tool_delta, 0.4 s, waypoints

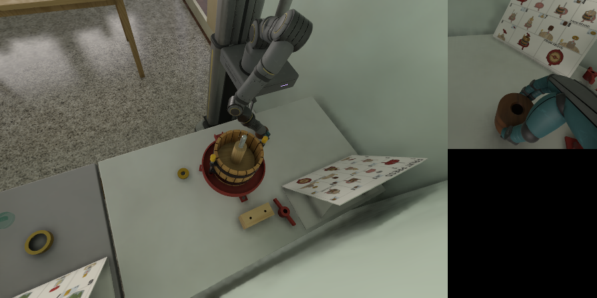R 267 780 521, 37 87 33, 67 0 -74, 49, tips 13 9 105, 20 70 105, 5 70 105. Base. Camera 832, 10 88 47, 99 -11 0

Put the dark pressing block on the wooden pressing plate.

R543501408498501503485t501520497i499488499m500488498 B500500500
